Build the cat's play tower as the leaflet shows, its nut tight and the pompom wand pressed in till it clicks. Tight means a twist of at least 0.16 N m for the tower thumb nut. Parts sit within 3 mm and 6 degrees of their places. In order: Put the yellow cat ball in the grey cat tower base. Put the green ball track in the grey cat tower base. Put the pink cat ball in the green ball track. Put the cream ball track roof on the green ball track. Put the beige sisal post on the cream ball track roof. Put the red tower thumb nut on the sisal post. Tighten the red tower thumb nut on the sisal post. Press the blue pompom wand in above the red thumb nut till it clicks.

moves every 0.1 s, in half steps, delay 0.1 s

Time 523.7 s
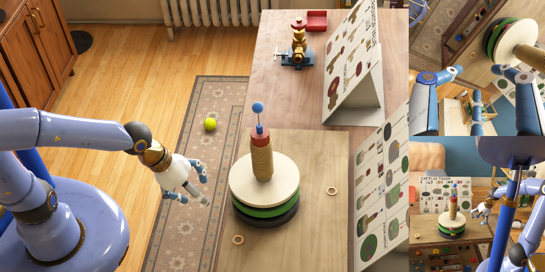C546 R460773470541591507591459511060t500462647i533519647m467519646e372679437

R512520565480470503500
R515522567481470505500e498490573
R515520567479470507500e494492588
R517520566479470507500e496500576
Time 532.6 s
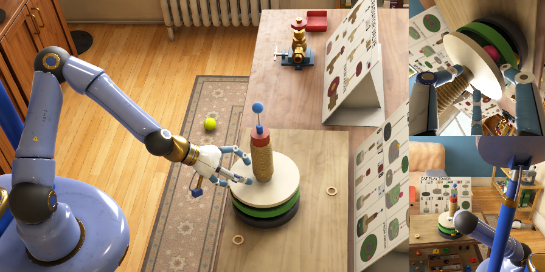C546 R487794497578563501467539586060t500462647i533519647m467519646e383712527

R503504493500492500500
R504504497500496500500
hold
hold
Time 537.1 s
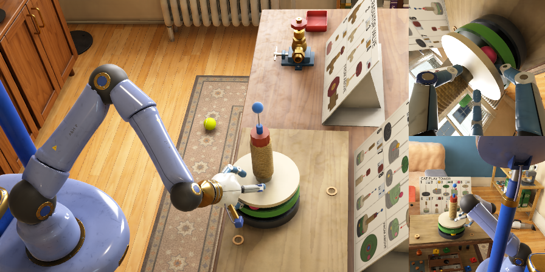C546 R491794487555562556416539538060t500462647i533519647m467519646e420716506

R507502495500492500500
R508502497500492500500
R508504497500494500500
R505504495500494500500
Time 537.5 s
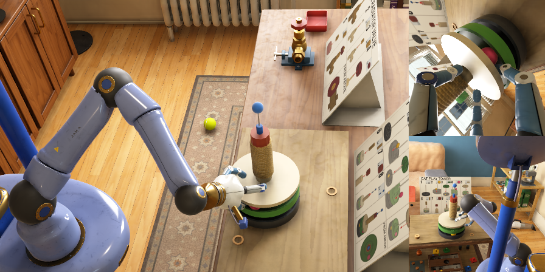C546 R492794487551562559414539533060t500462647i533519647m467519646e423717505

R506504497500494500500
R508502497498494500500
R508502497498494500500
R506504497500496500500
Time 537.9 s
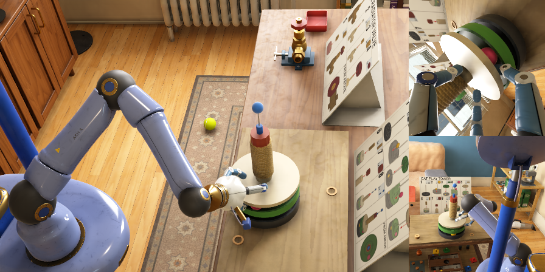C546 R492794486549563561413539529060t500462647i533519647m467519646e425718503

R506504497500496500500
hold
hold
hold
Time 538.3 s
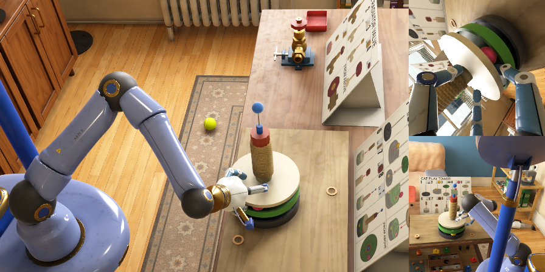C546 R492794486547563562412539527060t500462647i533519647m467519646e426719502

R503502495
R503502491
R502502489
R502502488
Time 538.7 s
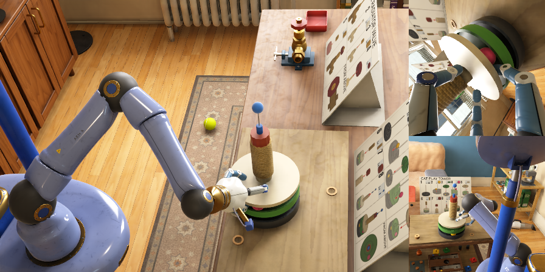C546 R492794485547563562412539527060t500462647i533519647m467519646e426719502

R504500487
R506500489
hold
R506504499
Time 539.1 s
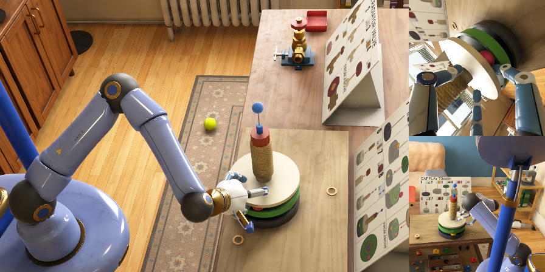C546 R492793483547563562412539527060t500462647i533519647m467519646e427718501

R506504499500502500500
hold
hold
R506502499
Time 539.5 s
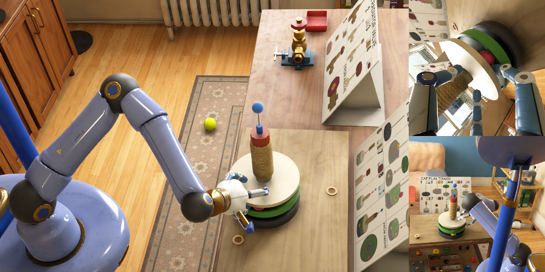C546 R493793483548563562412539528060t500462647i533519647m467519646e427719501

hold
R508504499
hold
R506504499
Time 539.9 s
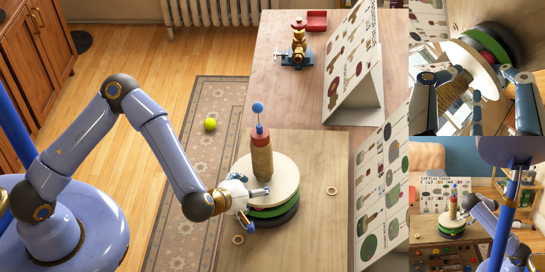C546 R493794483548563562412539528060t500462647i533519647m467519646e427719500

R506502499
R508502499
hold
R506504499
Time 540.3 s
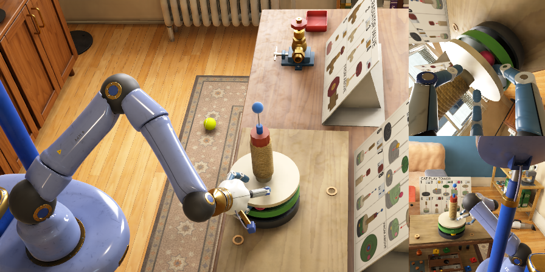C546 R494793483548563562412539528060t500462647i533519647m467519646e427719500

hold
R506502499
R506502499
hold
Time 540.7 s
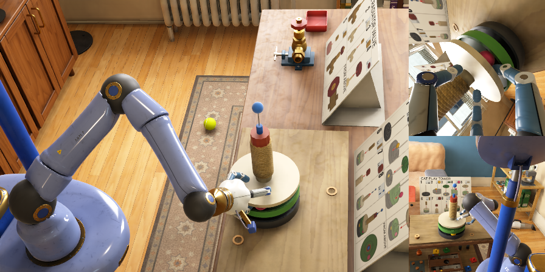C546 R494793483548563562412539528060t500462647i533519647m467519646e427719500

hold
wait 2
R502502498
R497502496
R493504491
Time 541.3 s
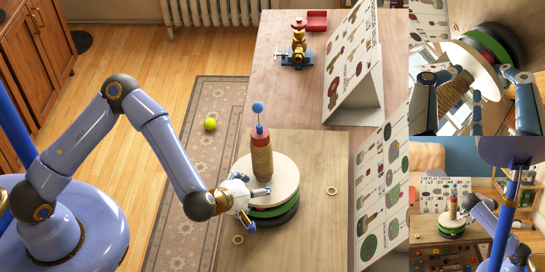C546 R494793483548563562412539528060t500462647i533519647m467519646e427719500

R490504485
R489502480e479480509
R486502478
R486504478
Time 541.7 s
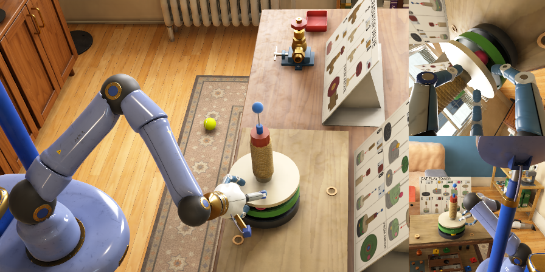C546 R491793480548563562412539528060t500462647i533519647m467519646e427718500

R488502478
R496502486
hold
R504504497
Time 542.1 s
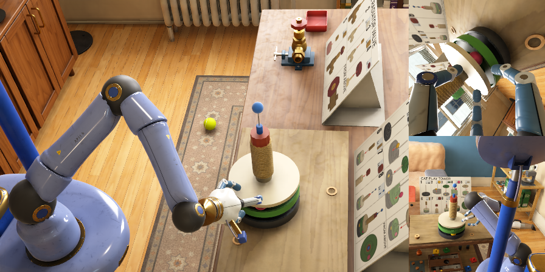C546 R488793477548563562412539528060t500462647i533519647m467519646e428718498

hold
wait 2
R498502500500506500500t500494500i505503500m495503500
R490502504500514500500t500489500i510505500m491505500
R483502507500520500500t500484500i514508500m486508500
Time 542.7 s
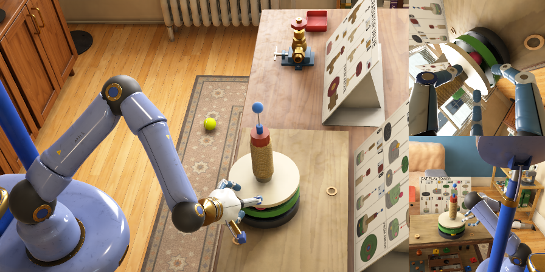C546 R488793476549563561413539529062t500461647i534520647m466520646e428717498

R479502509500522500500t500483500i515509500m485509500
R480502511500524500500t500483500i515509500m484509500e431464548
R480502513500526500500t500482500i516509500m484509500e423468553
R482502517500526498500t500487500i512507500m488507500
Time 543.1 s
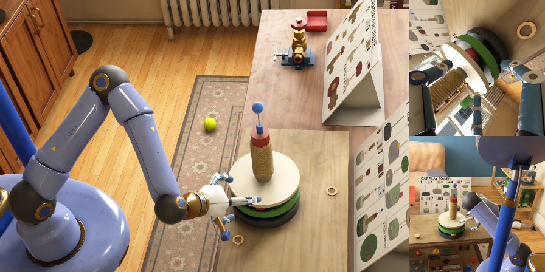C546 R483793478558562552419539544103t500440647i551529647m449529647e420714505

R482504517500528498500t500492500
R485504521500528500500
R488504524500526500500
R492506526500526498500
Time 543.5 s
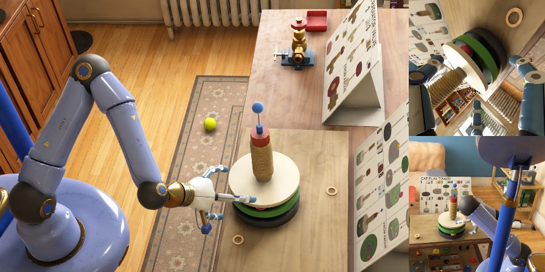C546 R479793482568562540430539560129t500427647i563536647m437536647e408710513

R494506527500528498500t500501500
R498508529500528498500
R502508528500526498500
R507508529500526498500e395504539
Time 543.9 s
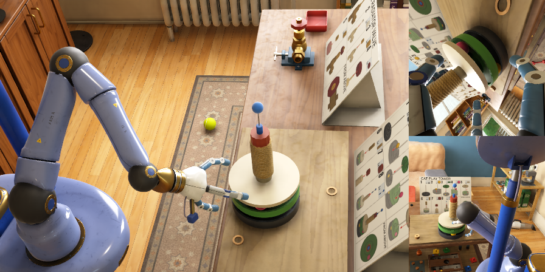C546 R476794488575561525444539573129t500427647i563536647m437536647e394710521

R509510529500528498500e396508535
R513510530500528498500e403508528
R517512528500528500500e414506522
R518512525500526500500
